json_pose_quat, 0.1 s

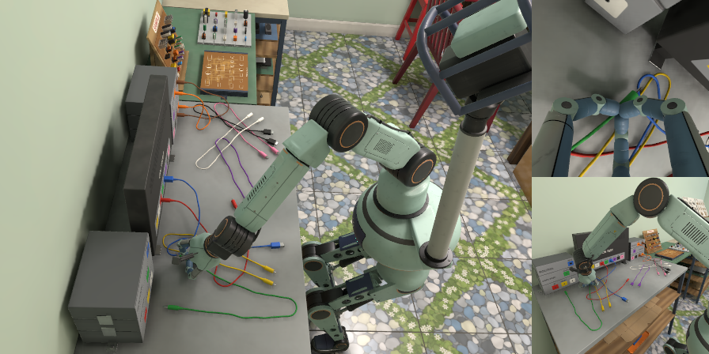R 560 218 17, 45 -28 -85, -7 -96 28, 1, tips 0 -9 133, 5 3 131, -8 7 133. Base. Camera 481 931 1123, -9 -68 -73, -100 4 9
{"arm": {"position": [0.560, 0.218, 0.017], "rotation": [0.145, 0.961, -0.003, 0.236], "gripper": 0.001, "thumb": [0.000, -0.009, 0.133], "index": [0.005, 0.003, 0.131], "middle": [-0.008, 0.007, 0.133]}, "base": [0.000, 0.000, 0.000]}

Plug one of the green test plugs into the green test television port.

{"arm": {"position": [0.557, 0.218, 0.033], "gripper": 0.000, "thumb": [0.000, -0.006, 0.131], "index": [0.004, 0.002, 0.131], "middle": [-0.004, 0.003, 0.130]}}
